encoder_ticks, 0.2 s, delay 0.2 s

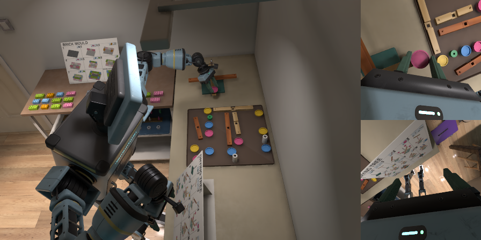R joints 143 42 -87 104 -63 106 -114, 431 -198 404, 0 0 -100, 0 -100 0, 110. L joints 123 118 -107 92 -75 58 -42, 290 698 119, 47 -9 -88, -17 -99 0, 46. Torso joints 429. Base. Camera 727 -471 1274, -35 56 -75, 91 39 -12
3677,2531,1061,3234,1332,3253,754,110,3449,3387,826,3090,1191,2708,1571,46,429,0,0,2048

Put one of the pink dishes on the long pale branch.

3676,2531,1060,3234,1332,3253,754,110,3448,3382,800,3082,1198,2684,1560,39,429,0,0,2048
